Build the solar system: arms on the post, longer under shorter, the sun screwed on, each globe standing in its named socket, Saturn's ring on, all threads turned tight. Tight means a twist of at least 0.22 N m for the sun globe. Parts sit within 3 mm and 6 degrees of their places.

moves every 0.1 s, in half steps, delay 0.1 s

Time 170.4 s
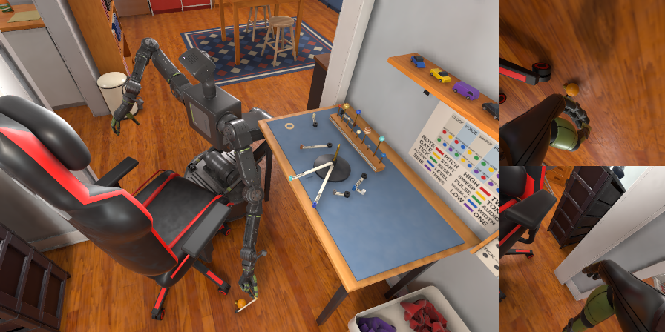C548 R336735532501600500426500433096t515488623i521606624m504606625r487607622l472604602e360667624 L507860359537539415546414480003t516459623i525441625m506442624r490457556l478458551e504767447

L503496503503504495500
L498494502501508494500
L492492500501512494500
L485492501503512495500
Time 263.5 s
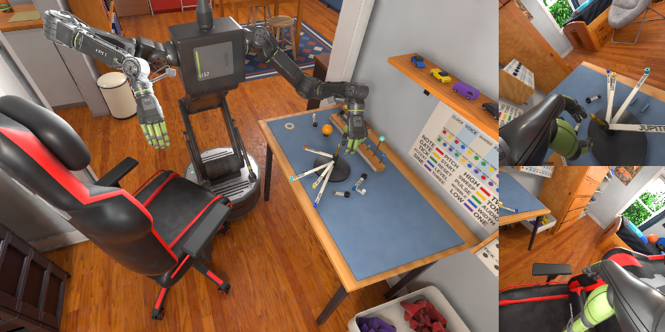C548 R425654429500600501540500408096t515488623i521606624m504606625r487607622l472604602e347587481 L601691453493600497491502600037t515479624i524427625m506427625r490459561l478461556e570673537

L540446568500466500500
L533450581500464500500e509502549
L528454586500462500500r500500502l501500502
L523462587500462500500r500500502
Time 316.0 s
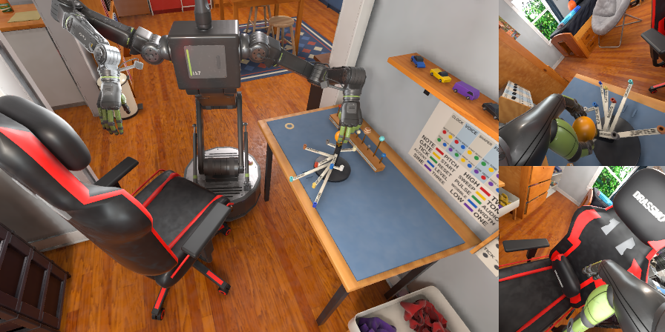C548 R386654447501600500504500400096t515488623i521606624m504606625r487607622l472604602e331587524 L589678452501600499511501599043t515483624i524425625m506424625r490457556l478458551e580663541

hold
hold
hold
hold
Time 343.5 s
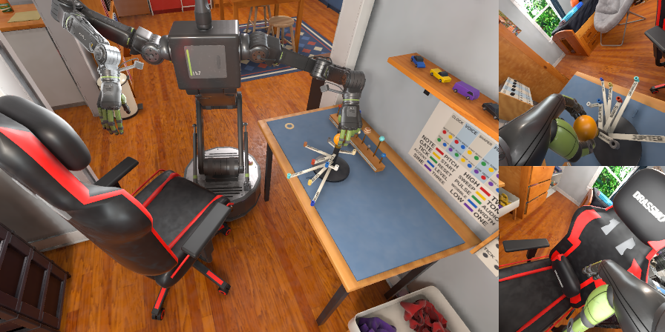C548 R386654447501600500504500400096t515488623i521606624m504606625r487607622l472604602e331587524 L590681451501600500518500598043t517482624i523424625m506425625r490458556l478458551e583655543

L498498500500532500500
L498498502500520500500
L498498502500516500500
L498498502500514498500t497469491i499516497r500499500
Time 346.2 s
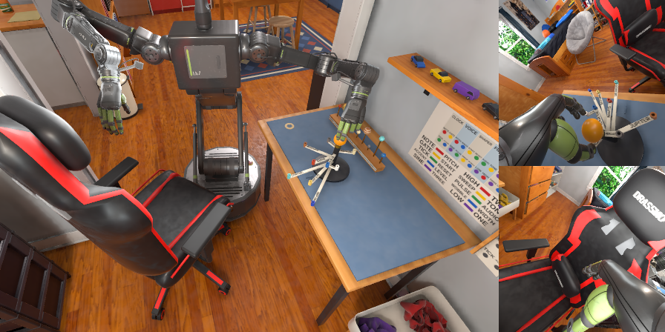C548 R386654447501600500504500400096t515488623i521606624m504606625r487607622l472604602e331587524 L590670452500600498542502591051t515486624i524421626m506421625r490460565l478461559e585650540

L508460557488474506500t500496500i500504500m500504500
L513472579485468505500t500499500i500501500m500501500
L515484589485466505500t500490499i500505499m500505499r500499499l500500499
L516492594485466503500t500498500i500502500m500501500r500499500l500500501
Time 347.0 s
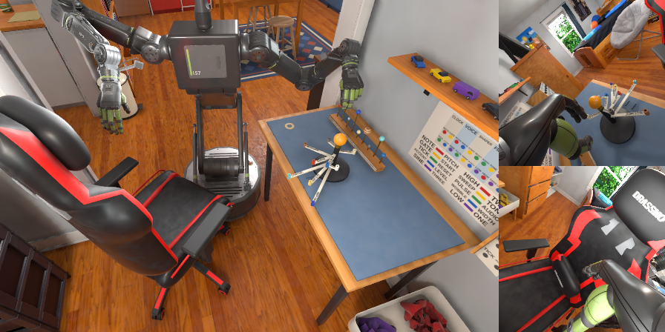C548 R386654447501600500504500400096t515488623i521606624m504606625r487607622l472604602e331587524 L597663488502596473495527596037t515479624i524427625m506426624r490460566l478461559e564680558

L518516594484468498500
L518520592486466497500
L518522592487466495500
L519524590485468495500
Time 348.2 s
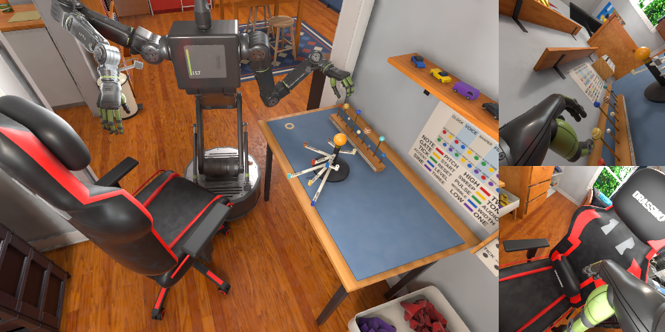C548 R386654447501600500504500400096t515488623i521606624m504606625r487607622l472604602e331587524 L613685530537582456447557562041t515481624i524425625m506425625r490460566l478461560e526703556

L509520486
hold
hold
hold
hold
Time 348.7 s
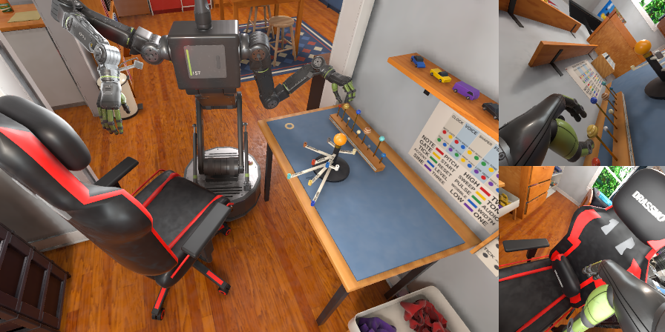C548 R386654447501600500504500400096t515488623i521606624m504606625r487607622l472604602e331587524 L614688529537582457447557563041t515481624i524425625m506425625r490460566l478461560e525703555

hold
L501500496
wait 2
L507510489
L512522482t500499500
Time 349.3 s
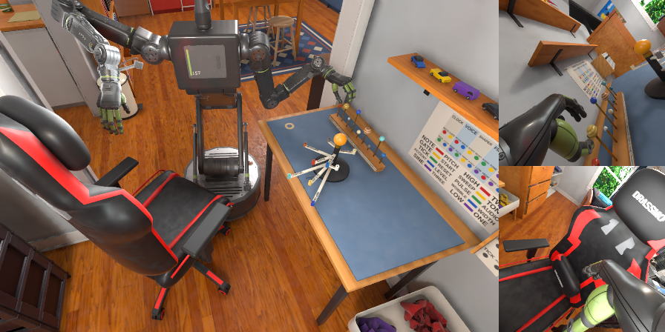C548 R386654447501600500504500400096t515488623i521606624m504606625r487607622l472604602e331587524 L615689528537582457447557563041t515481624i524425625m506425625r490460566l478461560e525703554

L512524482t500495500i500502500m500503500r500500499l501500499
L509520488t500499500i500499500m500501500r500501500l501500500
L506512493t500496500i500502500m500502500r500500499l500500499
Lt500501500i500501500r500500501l500500501
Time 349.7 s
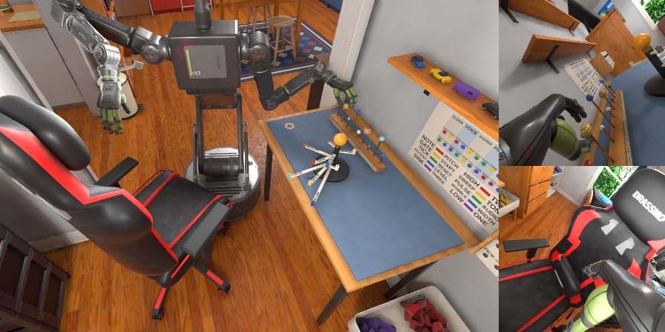C548 R386654447501600500504500400096t515488623i521606624m504606625r487607622l472604602e331587524 L617694525537582457447557563038t515479624i524426625m506427625r490460566l479461559e525704552

hold
Lt500497500i500504500m500505500
Li500504500
Li500504500m500505500l500500499
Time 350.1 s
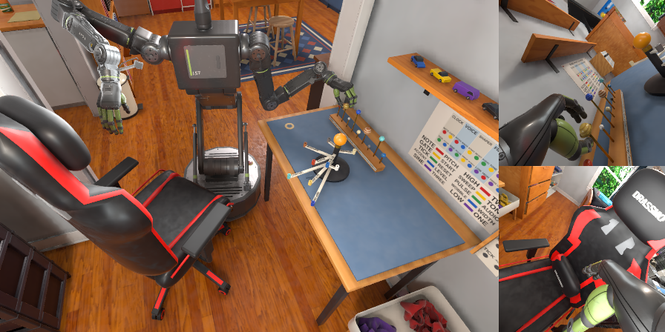C548 R386654447501600500504500400096t515488623i521606624m504606625r487607622l472604602e331587524 L617694525537582457447557563031t515476624i524430625m506431625r490460567l479461560e525704552

Lt500497500i500504500m500505500
Lt500497500i500504500m500505500
Lt500497500i500504500m500505500
Lt500496500i500504500m500505500
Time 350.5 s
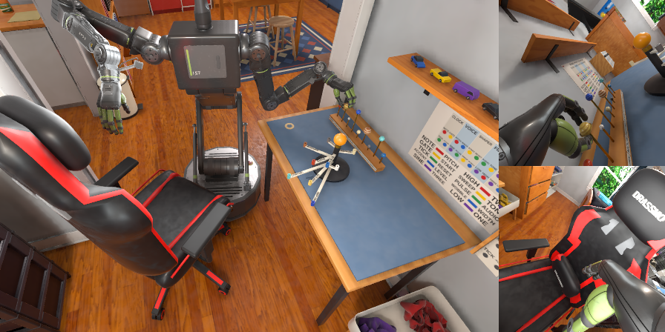C548 R386654447501600500504500400096t515488623i521606624m504606625r487607622l472604602e331587524 L617694526537582457447557563024t515474624i524434625m506436625r490460567l478461559e525704552

Lt500501500i500504500m500505500
Li500504500m500500499
Lt500498500i500501500m500502499r500500499
Lt500491499m500502499
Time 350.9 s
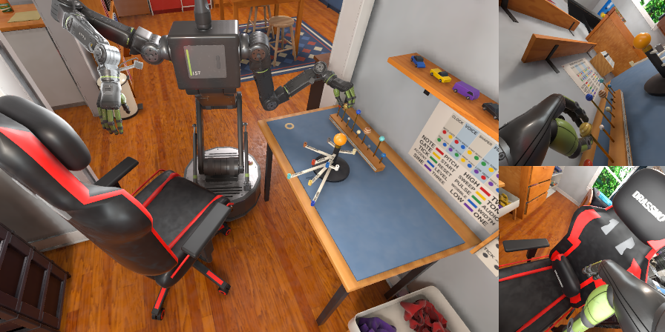C548 R386654447501600500504500400096t515488623i521606624m504606625r487607622l472604602e331587524 L617693525537582457447557562023t515475624i524438625m506438625r490460566l478461559e525704552

Lt501487498i499502499m500505499r500500497l501500497
L500494498t500491498m500504499r500500497
L500470498t500492498i499504499m500506498r500500497
L499442496t500491498i500505499r500500497l501500498e527492506
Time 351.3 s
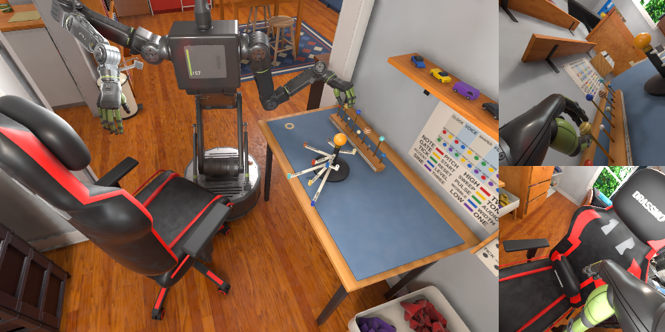C548 R386654447501600500504500400096t515488623i521606624m504606625r487607622l472604602e331587524 L617691525537582457447557563020t515472625i523437625m506438626r490460563l479461557e526703553

L494422490500506500500r500500497l501500498
L490412479498514500500l500500498
L483410465500520500500i499504499r500500497l500500498
L476416452500524500500
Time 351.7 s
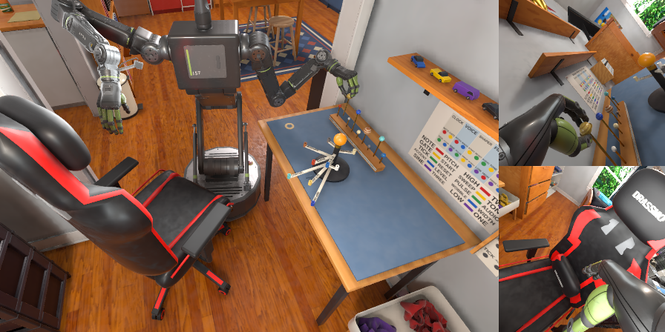C548 R386654447501600500504500400096t515488623i521606624m504606625r487607622l472604602e331587524 L614673521533582453453557567020t515473625i524437625m506438626r490460560l479461554e537699557

L469422438500526500500t501491498i499503499r500499498l500499498
L466432431500526500500e555474492
L463440426500528500500
L458446421500530500500i499504499r500499499l500499499
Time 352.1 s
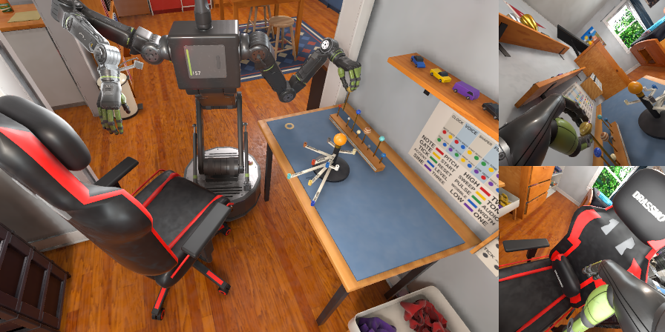C548 R386654447501600500504500400096t515488623i521606624m504606625r487607622l472604602e331587524 L606657507523582448468557575020t516473625i524437625m506439626r490459558l479460552e549693556

L458454421500530500500
L457460417498530500500t500490498r499499498l500499499
L456468412498530500500t500489497i500505499
L455474410500532500500m500506498r500499499
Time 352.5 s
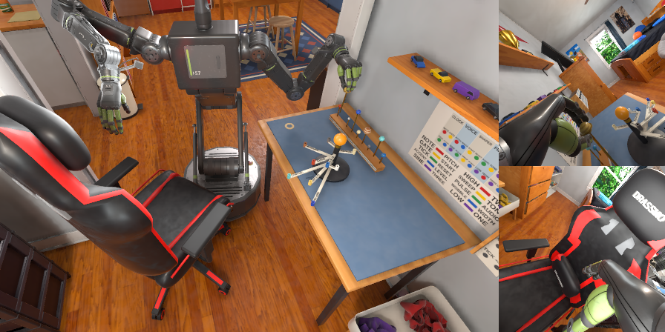C548 R386654447501600500504500400096t515488623i521606624m504606625r487607622l472604602e331587524 L596649488511582444486557581020t516472625i524437626m506439626r490458557l478459551e558688552

L455480410500532500500t501488497i499505498r500498499
L455486410498530500500m499507497
L453492407498532500500i499505498
L453498407500532500500
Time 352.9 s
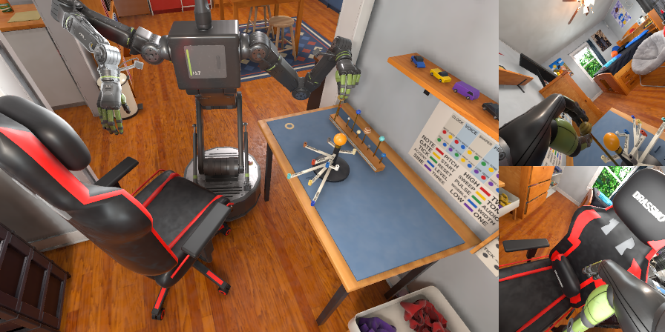C548 R386654447501600500504500400096t515488623i521606624m504606625r487607622l472604602e331587524 L585646469497582443506557582019t516472624i524437625m506439626r490457556l478458551e565683545

L455506408500530500500
L457512410498530500500
L455518410498532500500
L457522410498532500500e511488449
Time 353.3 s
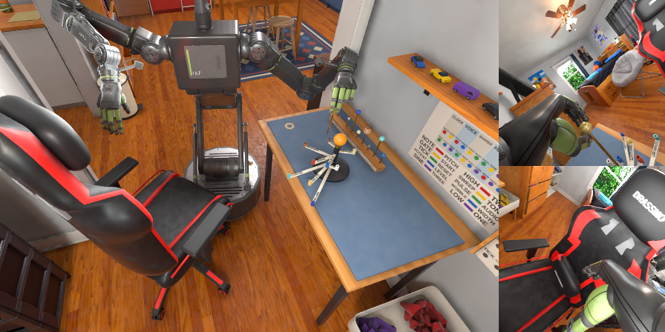C548 R386654447501600500504500400096t515488623i521606624m504606625r487607622l472604602e331587524 L574649449483583446525556579019t516472624i524437625m506439625r490457556l478458551e570678537

L459530411498530500500
L458538413498530500500
L459546417498530500500
L462552422498530502500
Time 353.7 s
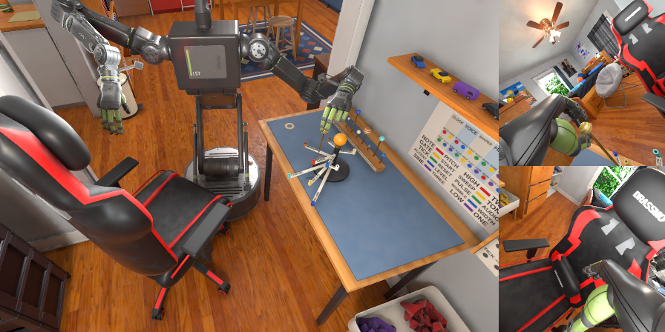C548 R386654447501600500504500400096t515488623i521606624m504606625r487607622l472604602e331587524 L564657430471583452543556570019t516472624i524437625m506439625r490457556l478458551e571675525

L468560431498530502500
L473564445498526500500
L483562467498518500500
L492552488500508500500
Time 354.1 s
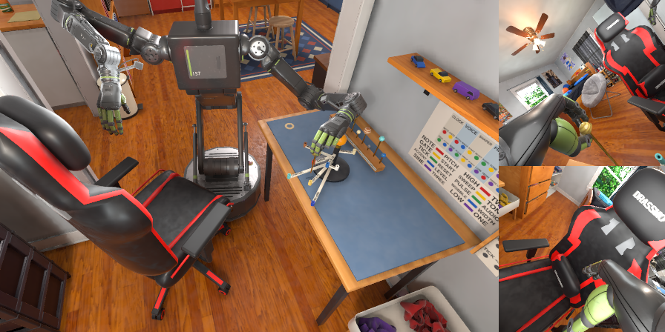C548 R386654446501600500504500400096t515488623i521606624m504606625r487607622l472604602e331587524 L558671419461582458556557560019t516472624i524437625m506439625r490457556l478458551e567676514

L498530500t500490498m500505499
L500508502t500492498i499504499m500504499
hold
Lr500501501
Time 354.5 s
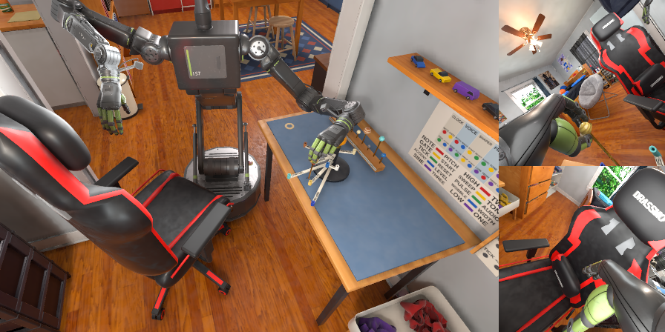C548 R386654446501600500504500400096t515488623i521606624m504606625r487607622l472604602e331587524 L558675418461582458556557560020t515472625i524437625m506439626r490457556l478458551e566677514

hold
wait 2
L499496504
hold
hold
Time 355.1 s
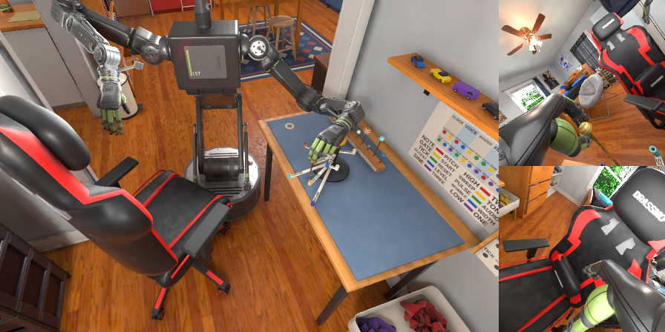C548 R386654446501600500504500400096t515488623i521606624m504606625r487607622l472604602e331587524 L558675419461582458556557560020t515472624i524437625m506439626r490458557l478458551e566677514

hold
L502500502496502499500
L505502503492502500500
L509502506489500502500
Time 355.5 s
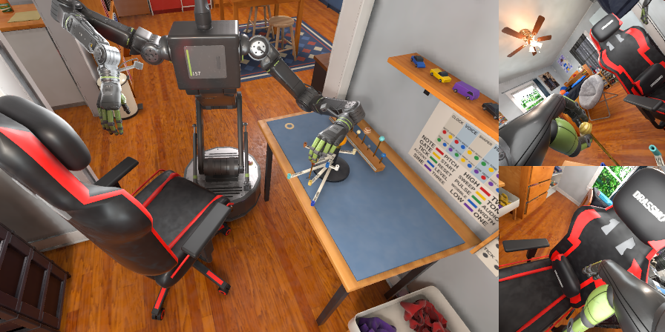C548 R386654446501600500504500400096t515488623i521606624m504606625r487607622l472604602e331587524 L558675419461581456557559558020t515472624i524437625m506439626r490458557l478458551e566678514

L511502507489500502500
L507504504492500500500
L502506498
L499506496
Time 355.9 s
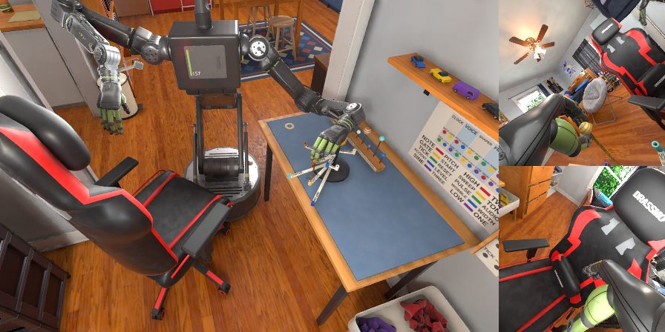C548 R386654447501600500504500400096t515488623i521606624m504606625r487607622l472604602e331587524 L560677419460578452556562555020t515472624i524437625m506439626r490458557l478458551e565680515

L497506495
L497506495
L498506498
L500506500
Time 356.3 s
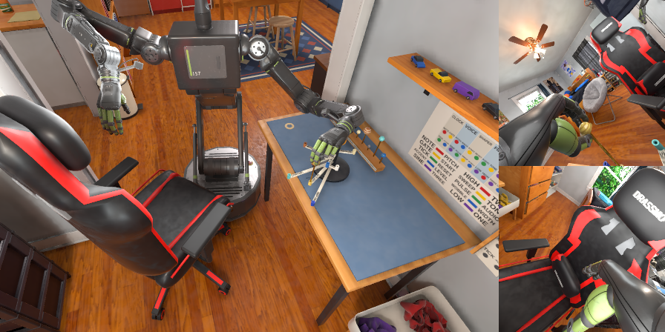C548 R386654446501600500504500400096t515488623i521606624m504606625r487607622l472604602e331587524 L560678418460578452556562555020t516472624i524437625m506439626r490458557l478458551e564680515

L499506504
L499506506
L499506506
L501506504t499492498
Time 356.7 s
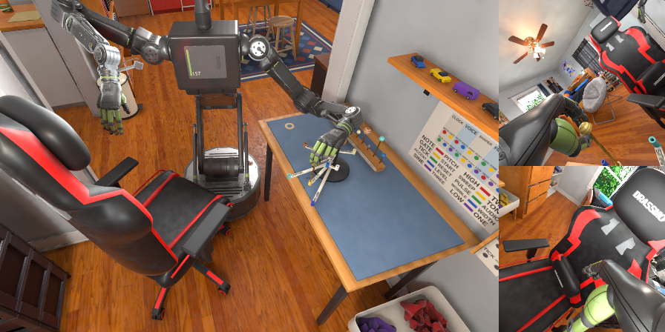C548 R386654446501600500504500400096t515488623i521606624m504606625r487607622l472604602e331587524 L560680419460578452556562555020t515472624i524437625m506439626r490458557l478458551e564681516

L501506504
L499504504
L499502504
L500498500
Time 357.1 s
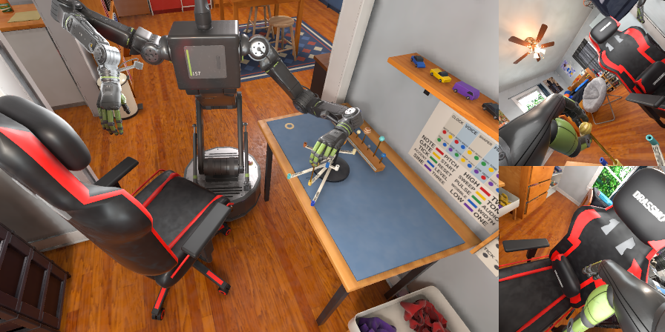C548 R386654446501600500504500400096t515488623i521606624m504606625r487607622l472604602e331587524 L560681420460578451556563554020t515472624i524437625m506438626r490458557l478458551e563681516

Lt500491498m500506498
L500498500
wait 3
Lt500493498i500503499m500504498
Lt500497500i500501500m500502500
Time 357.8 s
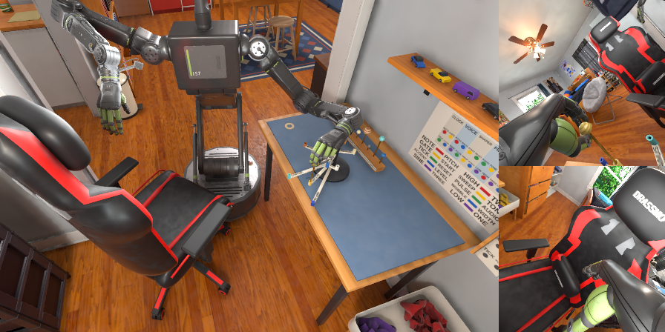C548 R386654446501600500504500400096t515488623i521606624m504606625r487607622l472604602e331587524 L560681419460578452556562555020t515472624i524437625m506438626r490458557l478458551e564681516

Lt500501500i500499500m500499500
Lt500503500i500497500m500497500
Lt500505500i500495500m500495500
Lt500509500i500490500m500486499r500502503l500501503
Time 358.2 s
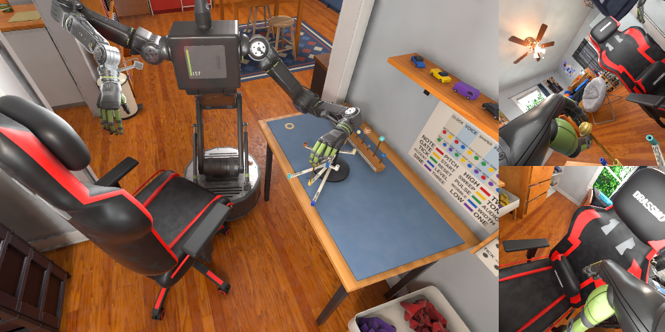C548 R386654446501600500504500400096t515488623i521606624m504606625r487607622l472604602e331587524 L560681420460578452556562555026t514475625i524434625m506435626r490458557l478458551e564681516

Lt500505500i500492500m500489499r500503504
Lm500494499r500501506l501503504
Lr500500504l501501504
Lt501500500r500499503l501501504
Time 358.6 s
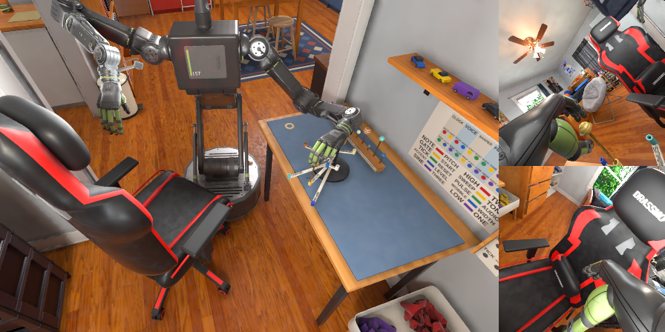C548 R386654446501600500504500400096t515488623i521606624m504606625r487607622l472604602e331587524 L560681420460578452556562555040t514481625i524426625m506426625r490460563l479461556e564681516

L500496502t501493500i500504500m500505500r500500504l500500504
L509478514t501494500i500505500
L520458529500498500500m500505500
L528450549500490498500i500501500m500501500
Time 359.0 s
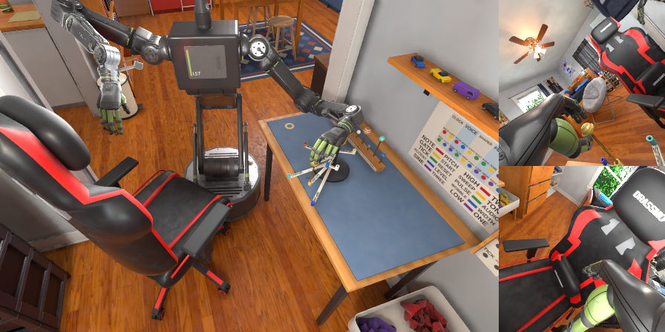C548 R386654446501600500504500400096t515488623i521606624m504606625r487607622l472604602e331587524 L562677422461578451556562555030t516475625i524431625m506430625r490460566l478461560e565680518

L531456564505482497500t500494498i500502499m500503499r500500498l500500499
L533468581507476495500t500498500i500501500m500501500r500500499l501500500
L535478592509474496500t500495499i500503500m500503499r500500499l501500499
L534484596509474496500t500493499i499504500m500504499r500500497l501500497
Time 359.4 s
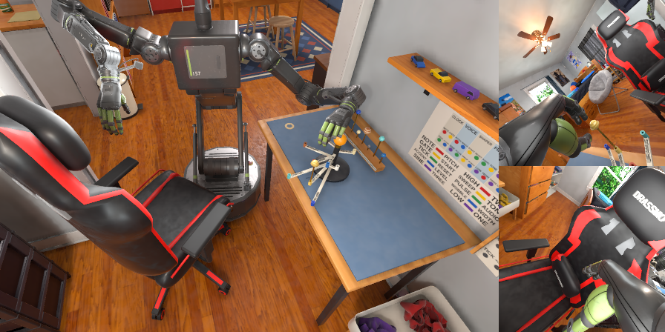C548 R386654447501600500504500400096t515488623i521606624m504606625r487607622l472604602e331587524 L571669439472581449547558567025t516472624i524432625m506432625r490460565l479461559e568681535

L534490596509472496500t499502500i500501500m501500500r500500501l500500501
L534496596511472496500i500499500l500500501
L534500596511474496500m500498501
L534502594511474498500t500503501
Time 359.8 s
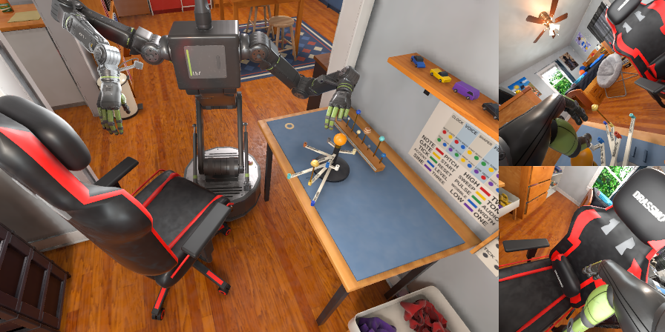C548 R386654447501600500504500400096t515488623i521606624m504606625r487607622l472604602e331587524 L579668461486586450533551579025t515473624i524433625m507433625r490460566l479461559e563683551

L534504596510474500500
L534506596512472501500
L534508596512472501500
L534510594512472501500
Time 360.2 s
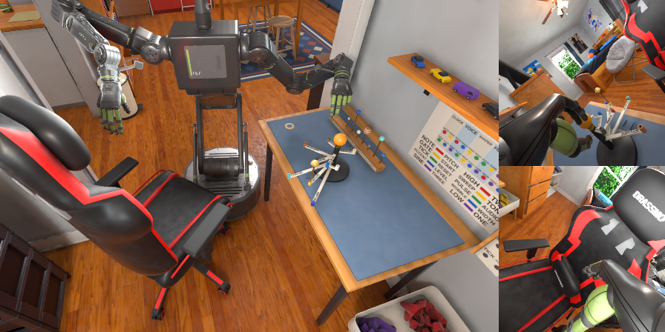C548 R386654447501600500504500400096t515488623i521606624m504606625r487607622l472604602e331587524 L587669482496589455515545588026t515474625i524433625m506433625r490460566l479461559e556685563

L536514594512472501500
L536516594512472501500
L534516594512472503500
L534518594512472503500
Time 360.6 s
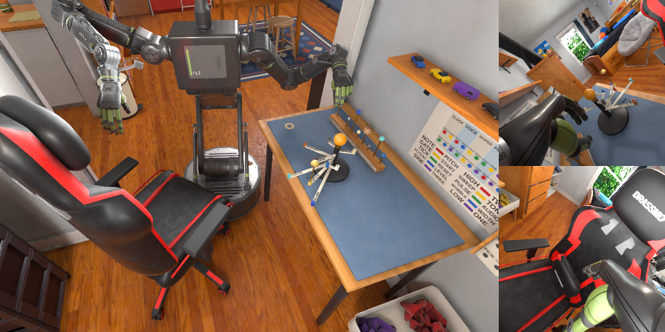C548 R386654447501600500504500400096t515488623i521606624m504606625r487607622l472604602e331587524 L596672504504593463495537593026t515474625i524433625m506433625r490460566l479461559e549686573

L535522592512472503500
L535526590511470505500
L536528588511468505500
L536534586511468505500
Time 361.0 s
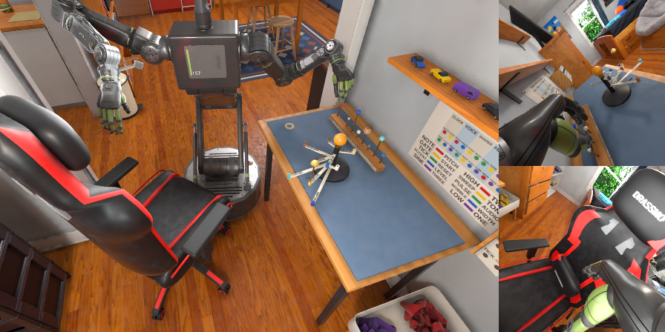C548 R386654447501600500504500400096t515488623i521606624m504606625r487607622l472604602e331587524 L604678525509596472473529592026t515474625i524433625m506433625r490460566l479461559e542685580

L534542577511470507500
L528548558509472506500
L520550531507478504500
L512552509506486501500
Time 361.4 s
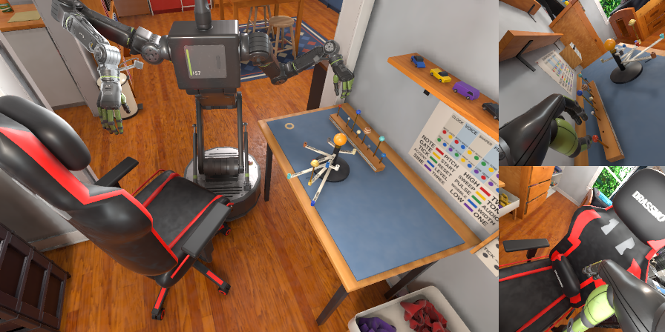C548 R386654447501600500504500400096t515488623i521606624m504606625r487607622l472604602e331587524 L611688538510597480453522586026t515474625i524433625m506433625r490460566l479461559e536686583

L508550494
L502532490
hold
hold
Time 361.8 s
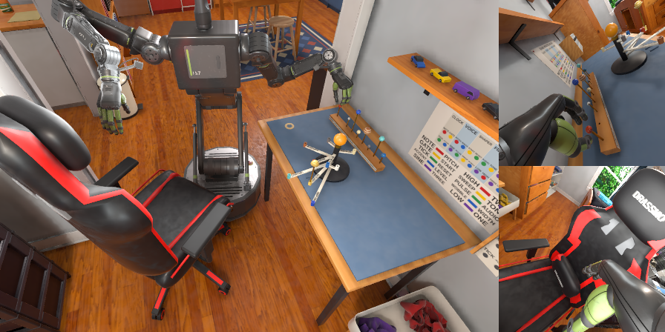C548 R386654447501600500504500400096t515488623i521606624m504606625r487607622l472604602e331587524 L612696537511598482451521585026t515474625i524433625m506433625r490460566l479461559e534688581

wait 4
L501500496
hold
hold
hold
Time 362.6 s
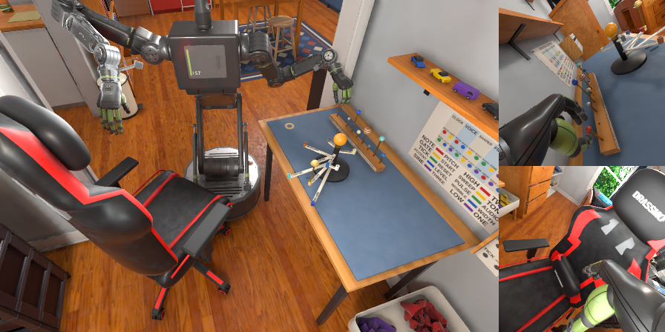C548 R386654447501600500504500400096t515488623i521606624m504606625r487607622l472604602e331587524 L612696537511598482452521585026t515474625i524433625m506433625r490460566l479461559e534688581

L503518497t500497499m500501500
L506536493t501492498i500502499m500503499r500500498l500500499
L504528493t500494500i500504500m500505500r499500500l500500501
Lt500497500r500500501
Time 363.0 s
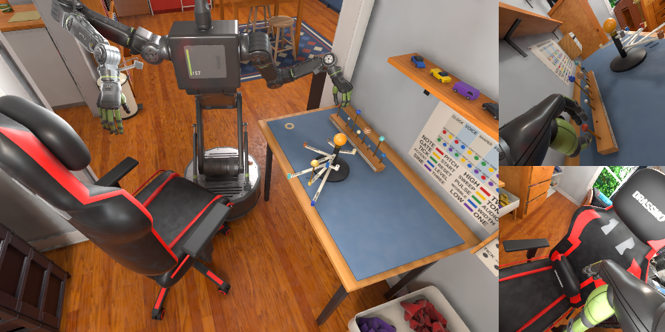C548 R386654447501600500504500400096t515488623i521606624m504606625r487607622l472604602e331587524 L612701536510598482452521585019t515468623i524435625m506435625r490460565l479461559e532690580

Lt500499501i500502501m500504501r500500501l500500501
Lt500497500i500504500m500504500
Li500504500m500505500
Lt500496500i500505500m500505500
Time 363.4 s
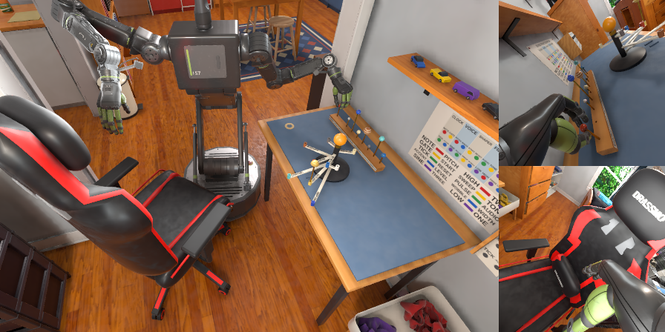C548 R386654447501600500504500400096t515488623i521606624m504606625r487607622l472604602e331587524 L612701536511598482452521585012t515466624i524439625m506440625r490460566l479461560e532690580

Lt500501500i500504500m501500500
Li500505500m500499499
Li500505500m500499499
Lt500496499i500500499m500503499l500500499
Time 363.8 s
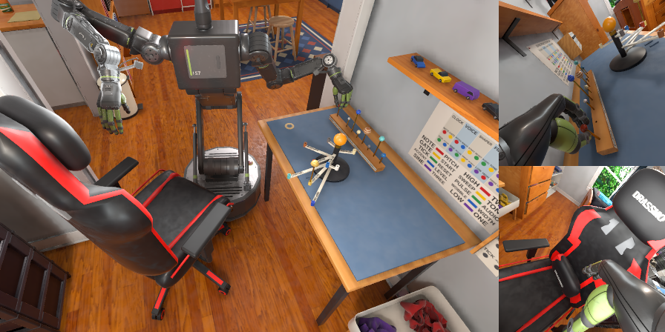C548 R386654447501600500504500400096t515488623i521606624m504606625r487607622l472604602e331587524 L612701536511598482452521585011t515468624i524443626m506440625r490460566l479461560e532690580

Lt500492498i499502499m500505499r500500497l501500498
L500494500t500494499i499500499m500504499l501500497
L500470500i499502499r500500497e512494501
L498442498t500495499m500504499r500500497l500500497
